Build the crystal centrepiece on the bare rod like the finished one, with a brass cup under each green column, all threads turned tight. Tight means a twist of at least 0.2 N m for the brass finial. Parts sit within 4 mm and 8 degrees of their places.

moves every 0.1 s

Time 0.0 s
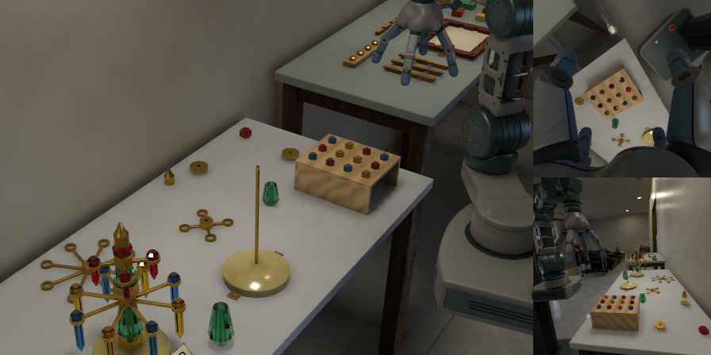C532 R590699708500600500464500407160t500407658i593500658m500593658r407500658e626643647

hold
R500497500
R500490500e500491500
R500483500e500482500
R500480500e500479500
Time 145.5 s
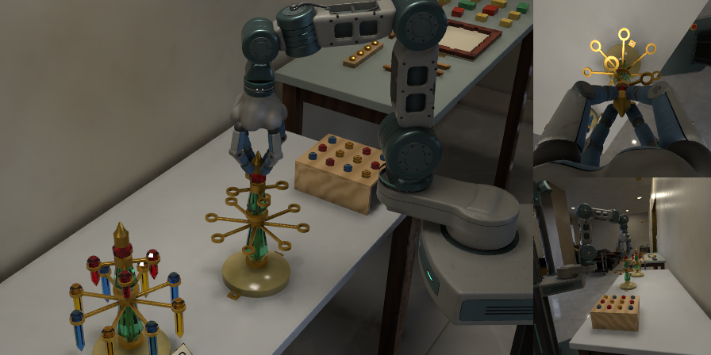C532 R499711611500600500563500422022t500479658i521500658m500520658r479500658e570635615

R500500500500503500500t500512492i481500488m500480488r519500488
R500500500500521500500t500511494i482500490m500482490r518500490
R500499500500541500500i483500491
R500499500500550500500r517500491
R500499500500551500500
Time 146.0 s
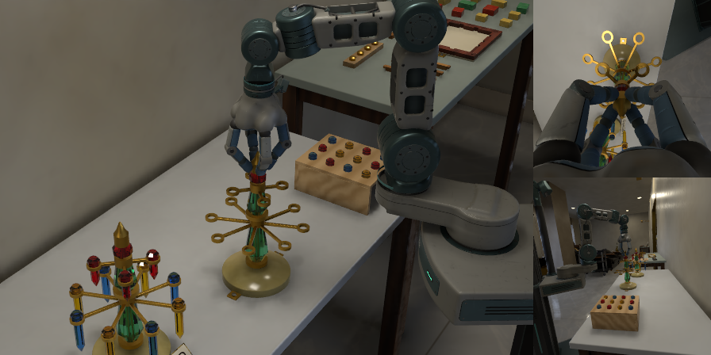C532 R499711611500600500518500402020t500480656i519500656m500519656r480500656e570635612

R500499500500552500500
R500499500500552500500
R500499500500552500500
R501499500500552500500
R501499500500552500500
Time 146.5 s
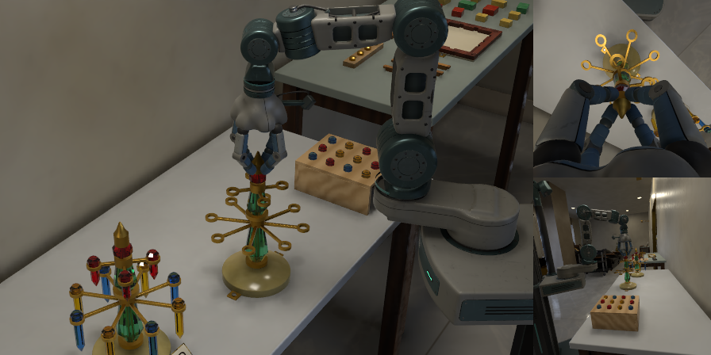C532 R499711611500600500436500423020t500480656i519500656m500519656r480500656e570635607

R501499500500552500500
R501499500500552500500
R501499500500552499500
R501499500500552499500
R501499500500552500500
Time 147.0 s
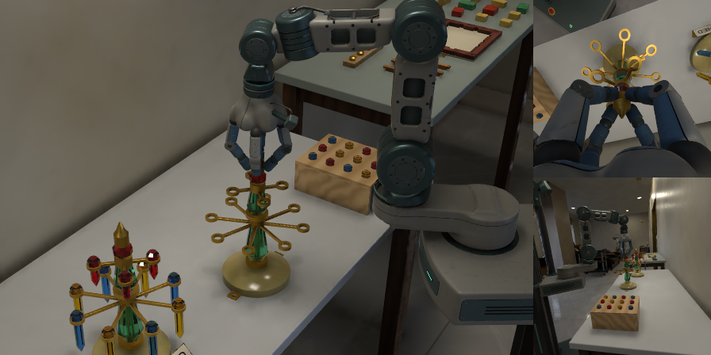C532 R499711611500600500402500518020t500480656i519500656m500519656r480500656e569635601

R501499500500551500500
R501499500500551500500
R501499500500552500500
R501499499500552500500
R501499499500552500500
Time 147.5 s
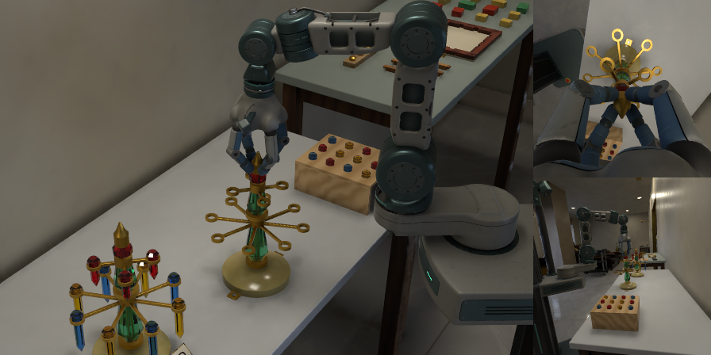C532 R499711611500600500458500591020t500480656i519500656m500519656r480500656e569635595

R501499499500552500500
R501499499500552500500
R500499499500552500500
R500499499500552500500
R500498500500551500500
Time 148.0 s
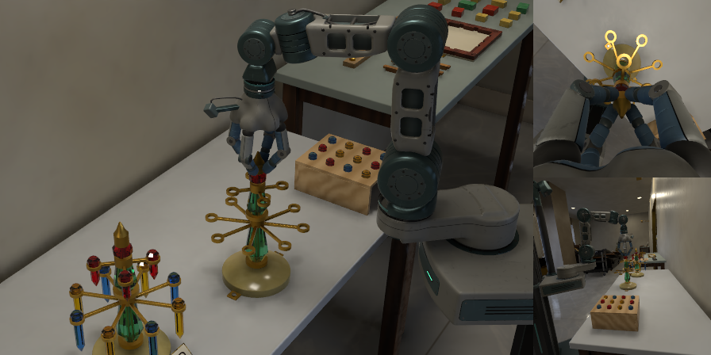C532 R499711611500600500543500590020t500480656i519500656m500519656r481500656e567635590

R500498500500546500500
R500499499500538500500
R500499499500523500500
Rt500509496i483499491r517499491
hold
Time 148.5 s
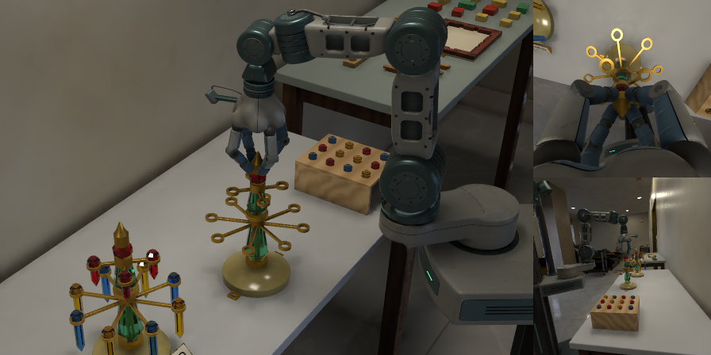C532 R499711611500600500588500547020t500480656i519500656m500519656r481500656e566635588

hold
R500499499500514500500i483499491m500483491r517499491
R500499499500526500500i483499491r517499491
R500499499500528500500i483499491r517499491
R500499500500524500500i483499491r517499491
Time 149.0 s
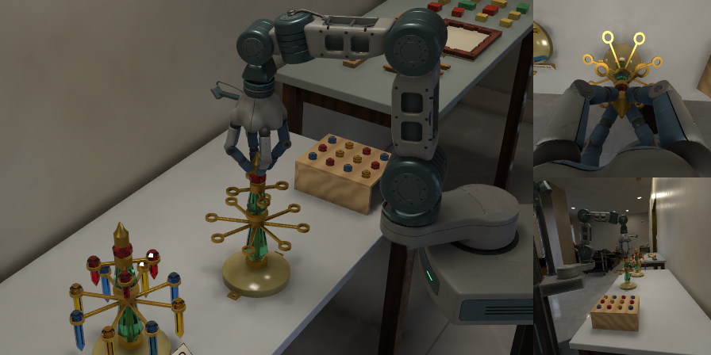C532 R499711611500600500598500522020t500480656i519500656m500519656r481500656e566635587

R500499500500515500500i483499491r517499491
Ri483499491r517499491
Ri483499491r517499491
Ri483499491r517499491
Rt500507497i487499493m500487493r513499493
Rt500502499i495500498m500496498r505500498
Rt500499500i501500500m500501500r499500500
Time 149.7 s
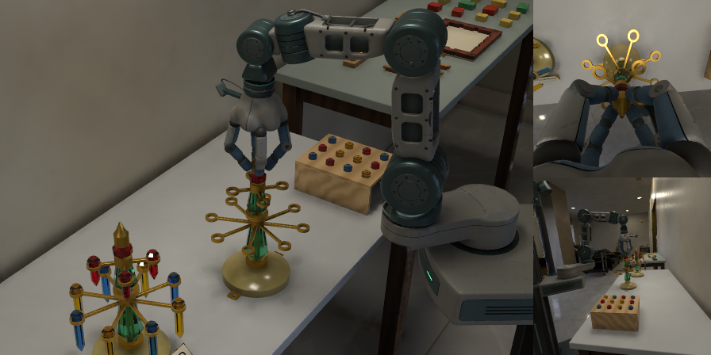C532 R499711611500600500599500510021t500479656i520500657m500520657r480500656e566635587

Rt500497500i503500500m500503500r497500500
Rt500496500i504500500m500504500r496500500
hold
Ri503500500m500504500r497500500
Rt500498500i503500500r497500500
Rt500498501i503500501m500503501r497500501
Rt500498501
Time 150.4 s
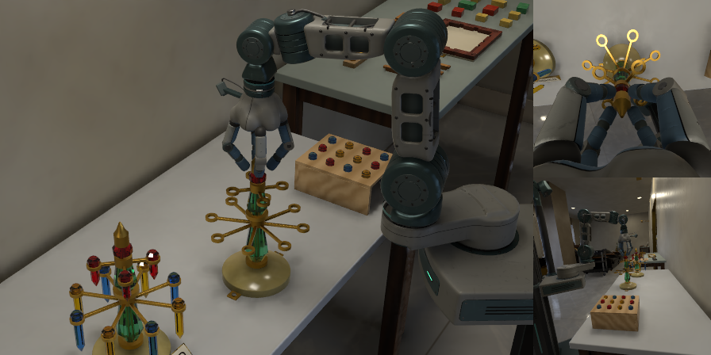C532 R499711611500600500600500509035t500473657i527500657m500527657r473500657e566635587

Rt500498501m500502501
Ri501500500r499500500
Rm500501500
Ri501500500
hold
R500501500
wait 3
R500490500
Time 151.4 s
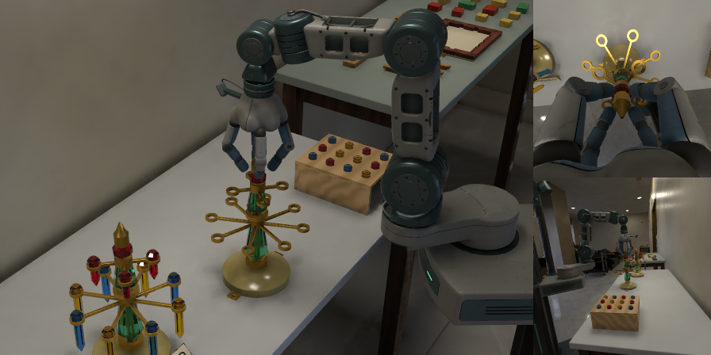C532 R499711611500600500600500509036t500472657i528500657m500528658r472500657e566635587

R501479500
R502472502
R505470505
R512476513
R521486522500499500500i499500500m500499500
